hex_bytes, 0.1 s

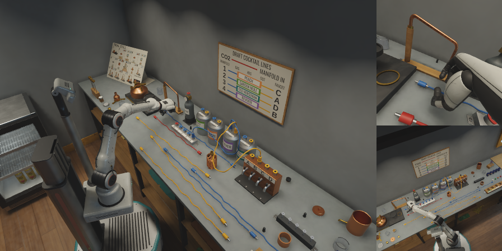R -236 1180 1741, 2 92 40, 77 -27 57, 18, tips 24 39 154, 24 95 156, 9 62 105, -14 57 94, -30 56 84. Base. Camera 2029, -4 61 79, 100 6 0

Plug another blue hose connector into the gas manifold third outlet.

8617FF85A88480F831EB9800800800800800800800800800800800800800800800800800800
